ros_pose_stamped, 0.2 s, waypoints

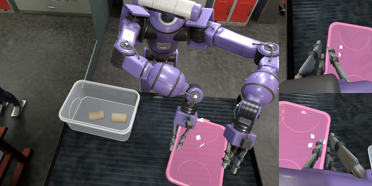R 711 67 58, 59 -19 -79, -28 -96 3, 16. L 779 284 62, 60 -15 -79, 3 -98 20, 16. Camera 1069 -71 932, -58 -5 -81, -9 100 0
right_pose: {position: {x: 0.7108, y: 0.0667, z: 0.0584}, orientation: {x: 0.936, y: -0.127, z: 0.322, w: 0.058}}
right_gripper: {position: 0.0163}
left_pose: {position: {x: 0.7792, y: 0.2837, z: 0.0618}, orientation: {x: 0.944, y: 0.045, z: 0.314, w: 0.092}}
left_gripper: {position: 0.0164}

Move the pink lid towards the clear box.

right_pose: {position: {x: 0.6137, y: 0.0282, z: 0.0534}, orientation: {x: 0.936, y: -0.132, z: 0.322, w: 0.046}}
right_gripper: {position: 0.0136}
left_pose: {position: {x: 0.6835, y: 0.2303, z: 0.0568}, orientation: {x: 0.944, y: 0.053, z: 0.308, w: 0.105}}
left_gripper: {position: 0.0143}
